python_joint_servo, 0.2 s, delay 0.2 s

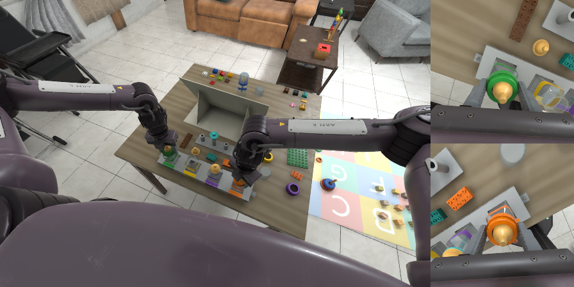R joints 85 17 -109 107 -72 -10 35, 360 -24 113, 0 0 -100, -59 -80 1, 54. L joints 97 62 -124 109 -62 -5 -37, 413 303 112, 0 -1 -100, 15 -99 1, 54. Torso joints 779. Base. Head 14 57. Camera 122 19 717, 52 13 -84, 25 -97 0
right.servo_j([1.482, 0.296, -1.898, 1.860, -1.259, -0.182, 0.615])
right.gripper.move(0.054)
left.servo_j([1.700, 1.076, -2.164, 1.896, -1.087, -0.087, -0.644])
left.gripper.move(0.054)
torso.move(0.779)
base.move(0.000, 0.000, 0.000)
head.move(0.249, 1.001)

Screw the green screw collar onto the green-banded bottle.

right.servo_j([1.470, 0.297, -1.889, 1.849, -1.262, -0.188, 1.540])
right.gripper.move(0.048)
left.servo_j([1.692, 1.068, -2.160, 1.887, -1.090, -0.086, -1.548])
left.gripper.move(0.048)
